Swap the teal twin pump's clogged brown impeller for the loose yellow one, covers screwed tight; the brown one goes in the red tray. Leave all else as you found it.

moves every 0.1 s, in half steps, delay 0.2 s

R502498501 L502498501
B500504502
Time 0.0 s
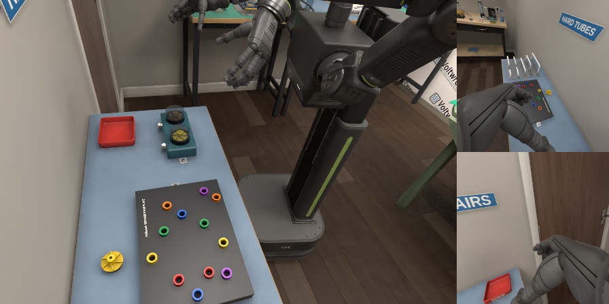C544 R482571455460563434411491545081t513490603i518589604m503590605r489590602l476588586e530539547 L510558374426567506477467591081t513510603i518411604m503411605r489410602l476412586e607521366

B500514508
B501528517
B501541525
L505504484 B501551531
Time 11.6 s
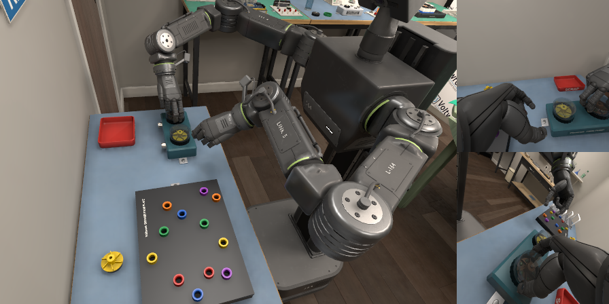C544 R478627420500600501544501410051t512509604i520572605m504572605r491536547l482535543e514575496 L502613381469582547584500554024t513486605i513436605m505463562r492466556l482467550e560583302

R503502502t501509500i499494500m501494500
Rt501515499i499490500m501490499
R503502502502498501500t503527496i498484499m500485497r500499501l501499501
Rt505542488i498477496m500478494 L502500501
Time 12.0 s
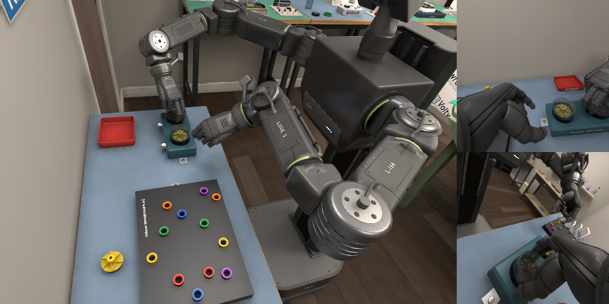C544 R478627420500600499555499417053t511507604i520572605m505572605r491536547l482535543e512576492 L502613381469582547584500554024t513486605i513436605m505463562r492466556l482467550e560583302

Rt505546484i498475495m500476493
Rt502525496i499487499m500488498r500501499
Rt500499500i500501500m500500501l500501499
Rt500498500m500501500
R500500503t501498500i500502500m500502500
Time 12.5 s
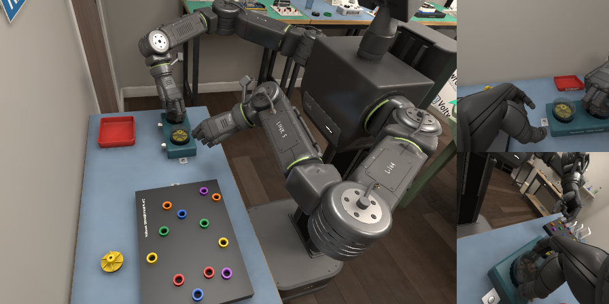C544 R478627420500600500556500417051t511508604i520571605m505571605r491536548l482534544e512576492 L502614381469582547584500554024t513486605i513436605m505463562r492466556l482467550e560583302

R500500503500524500500t501498500i500502500m500502500
R500498503502568501500t501498500i500503500m500502500e526488546
R502498501502612501500t501494500i500507500m501507500r500500501l500500502
R502498501500638503500m501507500r500497503l501498504e551460575
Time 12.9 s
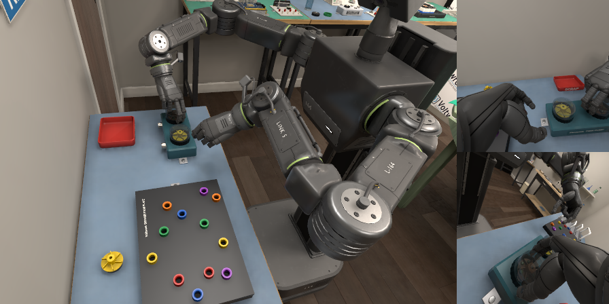C544 R478627420500600500554500416057t511505604i520574605m505574605r491536547l482535543e512576492 L502614381469582547584500554024t513486605i513436605m505463562r492466556l482467550e560583302

R504496501498646503500m501504500r500497504l500499503
R506496499496644502500i500499500m500500499r500499505l500499504
R508496496494640501500i500499500m500499500r500500504l500499503e523464519
R506496495493642502500r500500503e504486501
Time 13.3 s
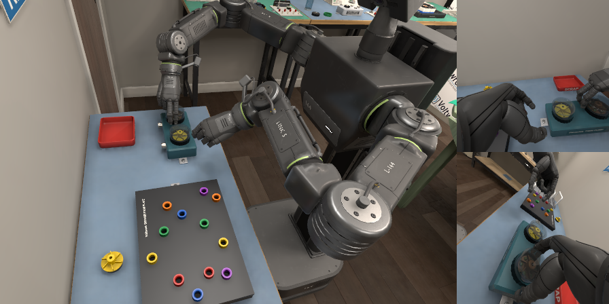C544 R477628421500600503493503400069t512499604i520581605m506581606r492534550l482534546e519571502 L502613382469583547584500554024t513486605i513436605m505463562r492466556l482467550e560583302

R502494494495648504500l501499502
R499492494495654506500r500500502
R496492495497656508500l500500501e456468415
R499494494498658506500e453438378
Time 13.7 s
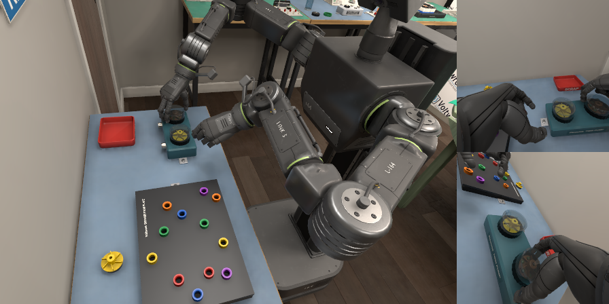C544 R479628421502600503426503432069t512499604i520580605m506580606r492534554l482533549e521567504 L502614382469583547584500554024t513486605i513436605m505463562r492466556l482467550e560583302

R500494497501658506500e463404348
R500494500502658504500e479388326
R500494503505658504500e500388311
R500494503505658504500e515404307
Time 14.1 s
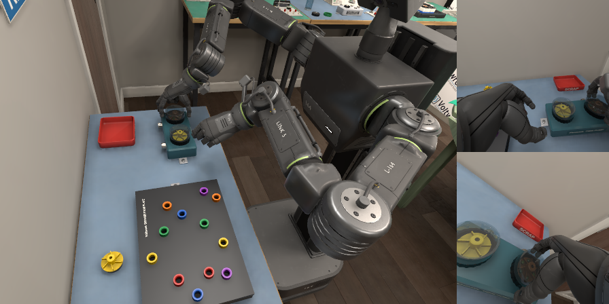C544 R478628420502600499400502508069t512499604i520580605m506580606r492534556l482533550e515560489 L502614382469583547584500554024t513486605i513436605m505463562r492466556l482467550e560583302

R500492503505644504500e525428325
R500490500502602504500e521458377
R501492498502558504500
hold
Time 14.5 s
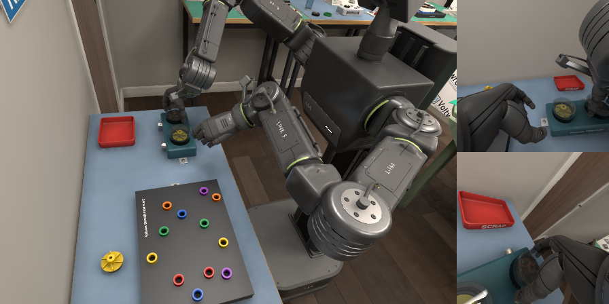C544 R478628420501600499438501579069t512499604i520580605m506580606r492534556l482533550e515544462 L502614381469582547584500554024t513486605i513436605m505463562r492466556l482467550e560583302

hold
hold
hold
Rt500504500i500496500m500497500
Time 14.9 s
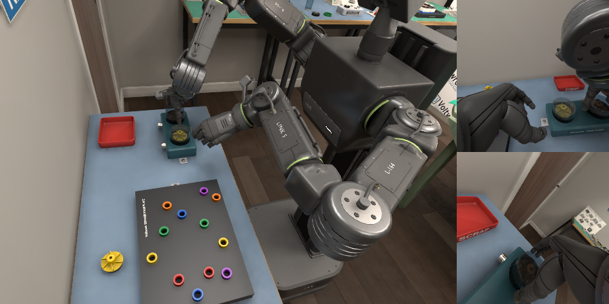C544 R478627420499600500460500591069t512499604i520580605m506580606r492534556l482533550e517541454 L502614381469582547584500554024t513486605i513436605m505463562r492466556l482467550e560583302

Rt500510500i500491500m500491500
Rt500511500i500489500m500489500
R502498501498492499500t501512500i499495500m500495499r500500499l500500499
R502498501500454500500t502526497i499491500m499491498r500500498l501500498e511480513
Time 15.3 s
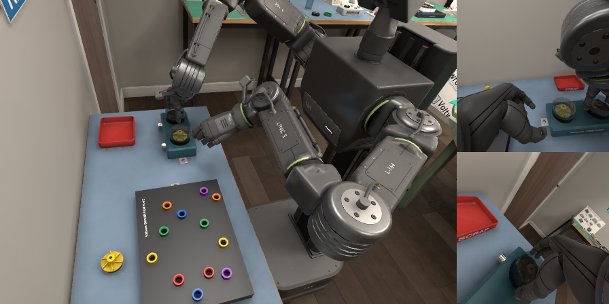C544 R478627420499600500460499592057t512504604i520573605m506574606r492534556l482533550e517541453 L502614381469582547584500554024t513486605i513436605m505463562r492466556l482467550e560583302

R500498503500410500500t504542489i498482498m499484496r500500497
R502500504501374498500t504545486i499479497m500481495l501500498e511484590
R503500502501354498500t504547483i499476495m500478494r500500498l501500498e495526645
R503500502498346499500r500500498e488572685 L499500504500500500500
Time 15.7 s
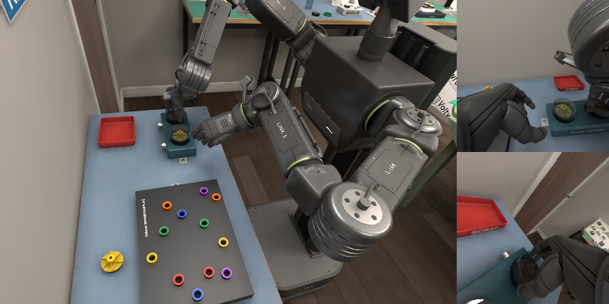C544 R478627420500600500437500578051t513507605i520571606m504571605r492534553l482533548e519539455 L502613381469582548584500554024t513486605i513436605m505463562r492466556l482467550e560583302

R502500501498344499500t503541487i498479496m500481495r500500498l500500498e491610704
R502500501497344500500t501533492i498483498m500485497r500500498l500500498e504636697
R500500503498344503500t501524496i498488499m501489498r500500498e520638671
R501500506498348503500t501516498i499491499m501492499r500500498l500500498
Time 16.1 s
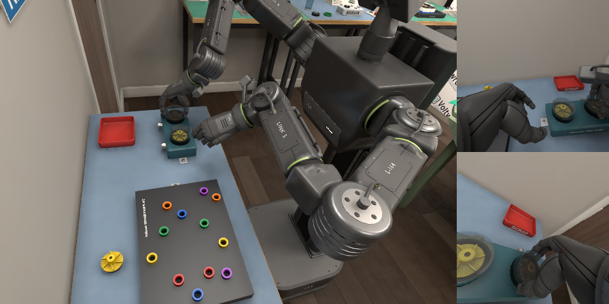C544 R478627420502600500400502509050t513508605i521571605m505571605r492533551l483533546e518546479 L502614382469582548584500554024t513486605i513436605m505463562r492466556l482467550e560583302

R501500506498352503500t501510499i499494500m501495500r500501498l500501498
R499500504498356503500t500507499i499495500m501496500e518554550
R499500502496360502500t499508500i499492500m500494500e501560526
R499500502496360502500t500517499i499487500m500489499r499502500l500501500 L503498500
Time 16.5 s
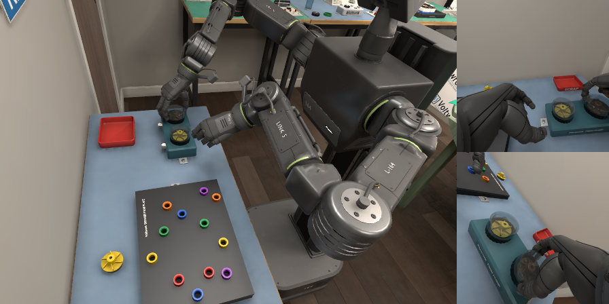C544 R478627420502600502425502434052t512508604i520573605m505573605r492534548l482533544e521562502 L502614381469582548584500554024t513486605i513436605m505463562r492466556l482467550e560583302

R499500502496354499500t502531494i498481498m500482497l500501501
R502500501496348499500t503544485i497473496m500476494
R502500501497344498500t503544484i497472495m500475494r500500499l500501500e446538421
R503500500494366498500t503543485r500500499
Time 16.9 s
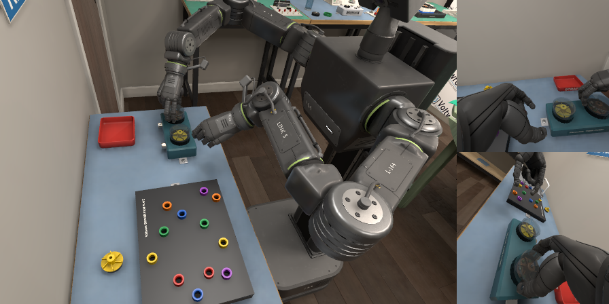C544 R478627420500600503490503401051t513509605i520573605m505573605r491536548l482534544e520571504 L502613381469582548584500554024t513486605i513436605m505463562r492466556l482467550e560583302

R503500500494410498500t503539487i498476497m500478495l500500499
Rt502532492i498480498m500482497r500501499
R504500501t501523495i498485499m500487498l500500499
Rt501516498i498489500m500491499
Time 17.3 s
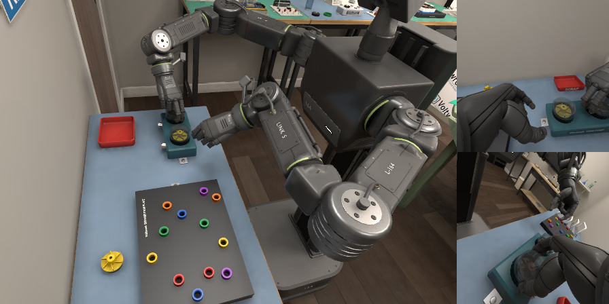C544 R478627420500600500552500415051t512510605i521573605m505573605r491536548l482535543e513576494 L502614381469582548584500554024t513486605i513436605m505463562r492466556l482467550e560583302

Rt502511499i499492500m501493500
Rt502509500i499493500m501494500
Rt501505500i500497500m500497500
R502500501t500501500i500500499m499500500
R502500501502500501500t499500500i500501500m500501500
R502498501t500499500i500502500m500502500
R502498501502524501500t500498500m500502500e508488513
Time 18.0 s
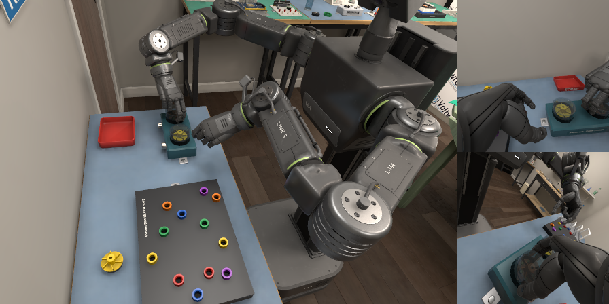C544 R478627420500600499556500417054t511507604i520574605m504574605r491537547l481535543e512577492 L502613381469582548584500554024t513486605i513436605m505463562r492466556l482467550e560583302

R502498501500568500500t500498500i500502500m500503500
R502498501500612500500t501491499i500508500m500508499r500498502l500499503
R503498500500640500500t501492500i499509500m501507500r500499503e550466574
R506496499497648500500t501495500i499505500m501503500r500498505l501498505
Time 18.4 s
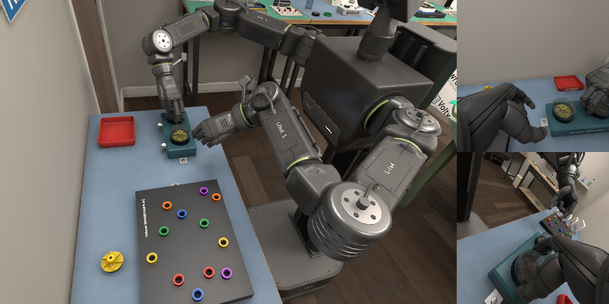C544 R478627420499600501540501408059t511505604i520577605m505577605r491536547l481535543e513575494 L502614381469582548584500554024t513486605i513436605m505463562r492466556l482467550e560583302

R505496496496644502500t501499500i500499500m501498500r500500504l501500503
R508496496496640502500i500496500m500497500r500500502l500500502e521466518
R506496495496642502500r500500502l500500501e505484504
R504494495495648504500l500500501e485492477
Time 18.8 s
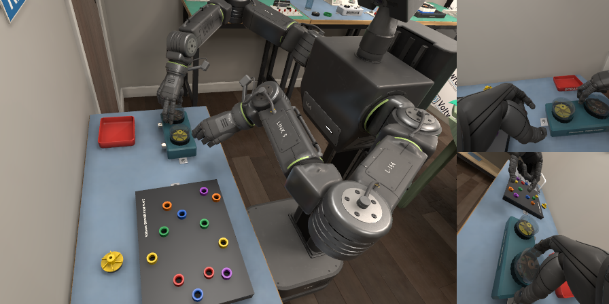C544 R478628421500600503465503407071t512498604i520582605m506581605r491535552l482534547e521569504 L502613382469582548584500554024t513486605i513436605m505463562r492466556l482467550e560583302

R499492494495654506500r500500502
R496492495495656506500l500500501e456468415
R498494496498656506500r500500501e455436380
R500496497501656506500e463406348
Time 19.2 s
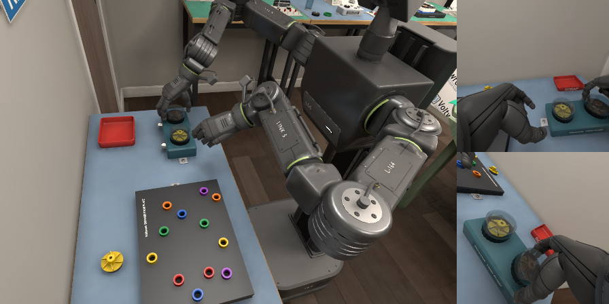C544 R479628420502600502409503458069t512499604i520580605m505580605r492535554l482534549e520567502 L502613382469582548584500554024t513486605i513436605m505463562r492466556l482467550e560583302

R500496500502658504500r500499501l501500501e479388326
R499494502505658504500e499386308
R499492504505660504500e516400306
R500490503505646504500l500499500e525426325
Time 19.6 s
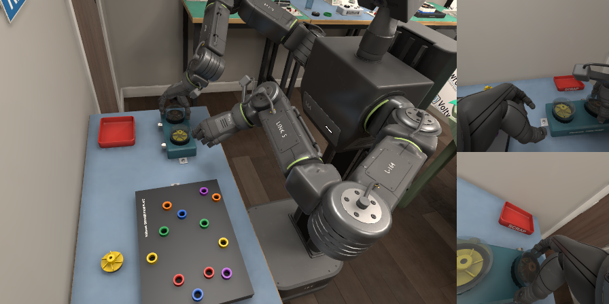C544 R478628420502600499408502538069t512499604i520580605m505580605r492534555l482533550e514555483 L502614381469582548584500554024t513486605i513436605m505463562r492466556l482467550e560583302

R500490500502604504500e521458377
hold
hold
hold
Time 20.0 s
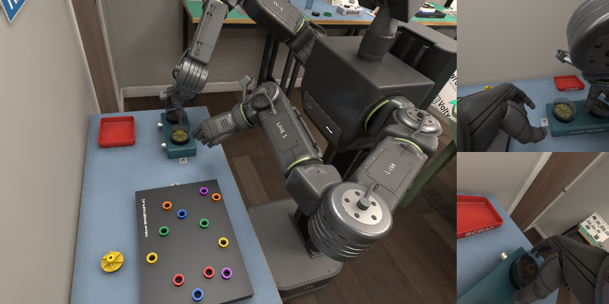C544 R478627420500600500454500589069t512499604i520580605m505580605r492534556l482533550e517542457 L502614381469582548584500554024t513486605i513436605m505463562r492466556l482467550e560583302

hold
hold
Rt500506500i500496500m500496500
Rt500511500i500490500m500491500
Rt500506501i500498500m500498500
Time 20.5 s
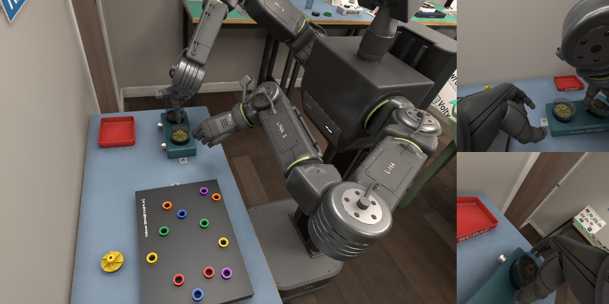C544 R478627420500600500460500592069t512499604i520580605m505580605r492534555l482533550e517541454 L502613381469582548584500554024t513486605i513436605m505463562r492466556l482467550e560583302

R503500502500492500500t501520499i500491500m500491499r500500498l501501499
R503500502500454500500t503535493i499485499m500485497l501500498e512480511
R502500504500410500500t504546486i498478498m500479495r500500497l501500498
R502500504501374498500l500500498e510484587
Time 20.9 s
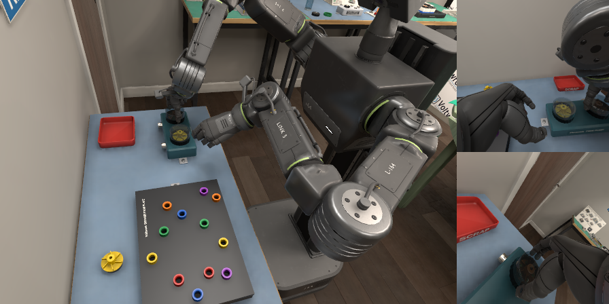C544 R478627420500600500459500591055t512506605i520573605m505573605r492534555l482533550e517541454 L502614381469582548584500554024t513486605i513436605m505463562r492466556l482467550e560583302

R502500504501354498500t504547483i499477496m499477494r500500498l500500498e494526642
R503500502500346500500t503545484m499478495r500500498l500500498e486572684
R502500501499342502500t502539488i499480497m500481496r500500498e491612704
R502500501499342502500t500531492i498485498m501486497r500500498l501501498e504636697
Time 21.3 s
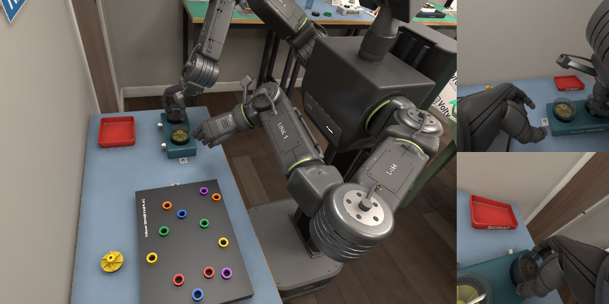C544 R478627419501600500418501557051t514508605i520571606m505571605r492534552l482533547e519539464 L503613381469582548584500554024t513486605i513436605m505463562r492466556l482467550e560583302

R500500503498344503500t500522496i499489499m501490498r500500498e519640673
R501500506499346502500t500516498i499492499m501492499r500500498l500501498
R501500506499348502500t500510499i500495500m501495500r500501498
R499500504498354503500t500507500i499496500m500496500e520556554
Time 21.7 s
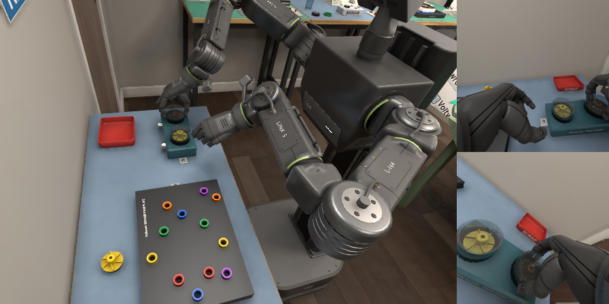C544 R478627419502600501403502478051t512508604i520572605m505572605r492533550l483534545e518556493 L502613382469582548584500554024t513486605i513436605m505463562r492466556l482467550e560583302

R498500503496360502500t499509499i499493500m500493499l500501500e501564526
R498500503494360501500t501519498i499488500m500488499r500502500
R499500502496354499500t502533492i499481498m500482496l500500501
R500500500496346499500t503544485i498474496m499476494
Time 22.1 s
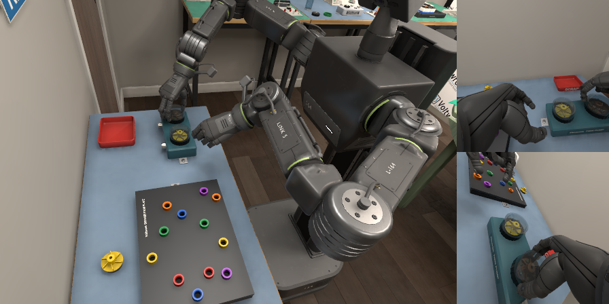C544 R478627420501600503447503415053t513508604i520573605m505573605r492534548l482534543e522566505 L502614381469582548584500554024t513486605i513436605m505463562r492466556l482467550e560583302

R503500500494342498500i498473496m499475494l500500499e444536417
R503500500494370498500t502542485i498474496r499500499
R503500500494416498500t501538488i498478497m501478495
Rt501530492i498482498m501483497
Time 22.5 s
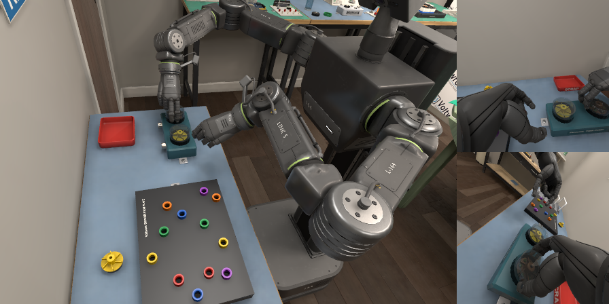C544 R478627420499600502522502402050t514510605i520573605m504573605r492536548l482535544e516575499 L502613381469582548584500554024t513486605i513436605m505463562r492466556l482467550e560583302

R504500501498482499500t500521496i498487499m501488498
Rt500516498i498490500m501491499r500501499
Rt500511499i499493500m501493499
R503500500500500500500t501509500i499494500m501494500
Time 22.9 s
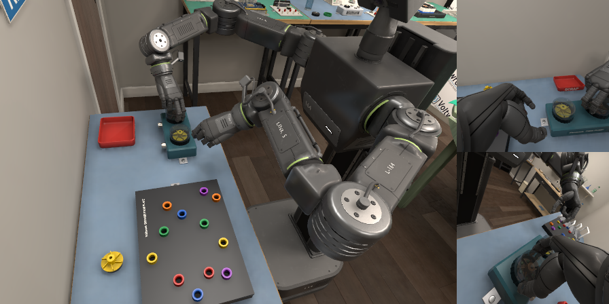C544 R478627420500600500555500417051t512509604i520573605m505573605r491536547l482535543e512576492 L502613381469582548584500554024t513486605i513436605m505463562r492466556l482467550e560583302

Rt501512499i499492500m501492499
Rt502522497i499488499m500488498r500499501l500500501
Rt503534492i499482498m500482496
Rt501516499i499492500m500492499
Rt500499500i500501500m500501500r500501499l500500499
R502498501t500498500i499502500m500502500l500500499
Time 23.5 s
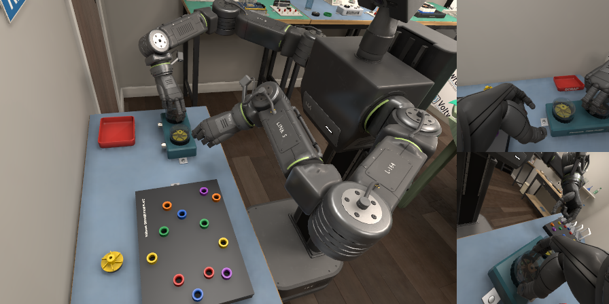C544 R478627420500600500556500417052t511508604i520572605m505573605r491536548l481535543e512576492 L502614381469582548584500554024t513486605i513436605m505463562r492466556l482467550e560583302

Rt500498500i500502500m500502500
R502496501500528500500t500498500i500502500m500502500
R502496501502574501500t500497500i500503500m500503500e526484546
R502498501502616501500t501493500i500506500m500506500r500500502l501498502
R504498501500640500500t501494500m500504500r500498505l501498505e549460571
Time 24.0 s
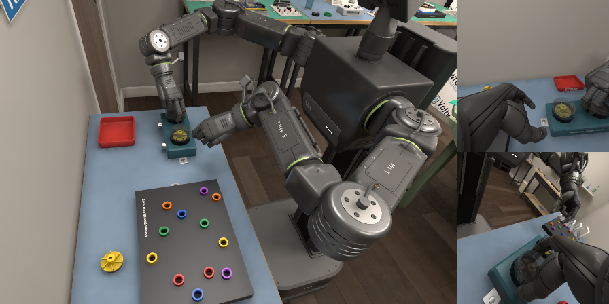C544 R478627420500600500551500414058t511505604i520575605m505576605r491537547l481535543e513576492 L502614381469582548584500554024t513486605i513436605m505463562r492466556l482467550e560583302

R504498501497646500500i500502500r500497505l501499503
R505496496496644502500r500499503l500500502
R506496495496640502500r500500503l500501503e520468517
R506494495495642504500e503486500
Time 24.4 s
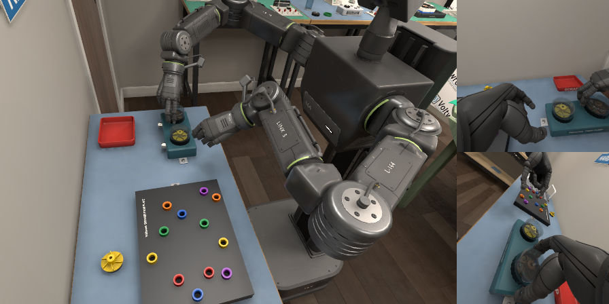C544 R477627421500600503481503402069t512499604i520580605m505580605r491534551l482533546e519571503 L502613382469582548584500554024t513486605i513436605m505463562r492466556l482467550e560583302

R504494495495648504500
R498492496495654506500r500500501e465486442
R498494496495658506500r500500501l501499501e455466412
R498494496498658506500e454432377
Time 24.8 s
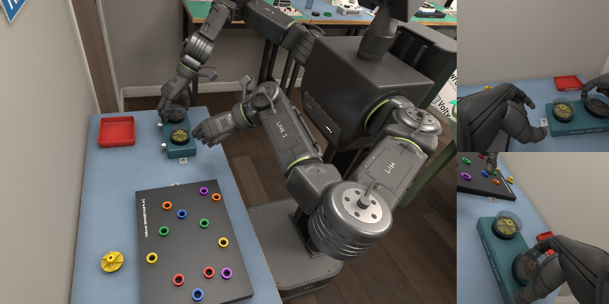C544 R479627421502600502419503442069t512499604i520580605m505580605r491535554l482534549e521567504 L502613382469582548584500554024t513486605i513436605m505463562r492466556l482467550e560583302

R500496497501658506500r500499501e464404347
R500494500502658504500e482386323
R499494502505658504500e502386308
R500492503505658504500e519402305
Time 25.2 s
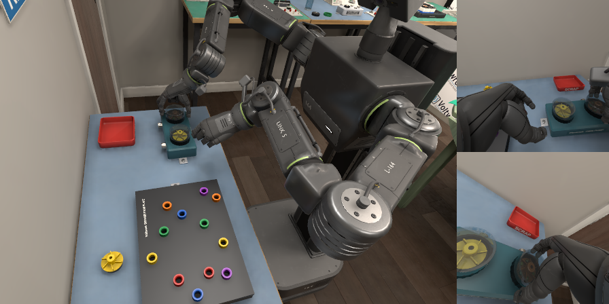C544 R478627420502600499402502521069t512499604i520580605m505580605r492534555l482533550e515559489 L502614381469582548584500554024t513486605i513436605m505463562r492466556l482467550e560583302

R502492501505640504500e525430327
R501492498502598504500e521460381
R501492498
R500494500502522501500
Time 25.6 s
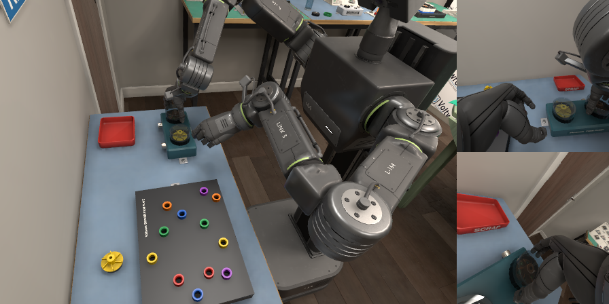C544 R478627420501600500446501584069t512499604i520580605m505580605r492534555l482533550e516543461 L502614381469582548584500554024t513486605i513436605m505463562r492466556l482467550e560583302

R502498501
hold
hold
Rt500505500i500495500m500495500
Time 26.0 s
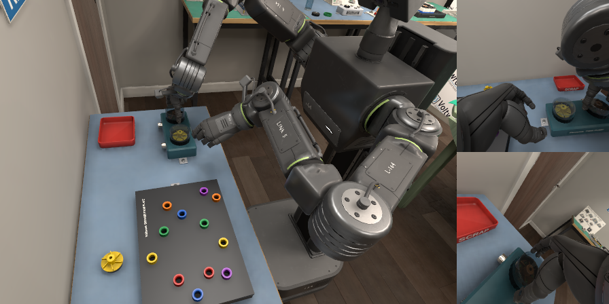C544 R478627420500600500460500592069t512499604i520580605m505580605r492534555l482533550e518541454 L502613381469582548584500554024t513486605i513436605m505463562r492466556l482467550e560583302

Rt500510500i500490500m500490500
Rt500505500i500498500m500498500
R503498502500492500500t501517499i499493500m500492499r500500498l500500499
R500498503500454500500t502529496i499487499m500487498l500500498e514480515
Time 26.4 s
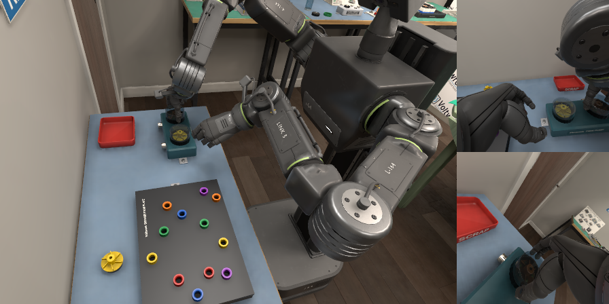C544 R478627420500600500460499592056t512504604i520573605m505573605r492534555l482533550e518541453 L502614381469582548584500554024t513486605i513436605m505463562r492466556l482467550e560583302

R500498503500410500500t503538491i499482498m500482496r500500497
R502500504498374499500m500484497l501500498e511486590
R503500502498354499500t503540489i499481497m500482496r500500498l501501498e494526647
R503500502498346499500r500500498e486572688
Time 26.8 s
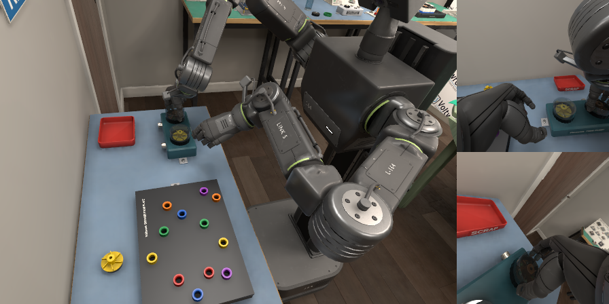C544 R478627420500600500438500578051t512507605i520571605m505571605r492534553l482533548e519539455 L502614381469582548584500554024t513486605i513436605m505463562r492466556l482467550e560583302

R503500502500342500500t502537490i498482498m500483496r500500498l500500498e489612703
R503500502499342502500t502531493i498485498m500485497r500500498l500500498e504636697
R502500504498344503500t501524496i499488499m500489498r500500498e521640674
R501500506498346503500t500517498i499491500m500491499r500501498l500500498
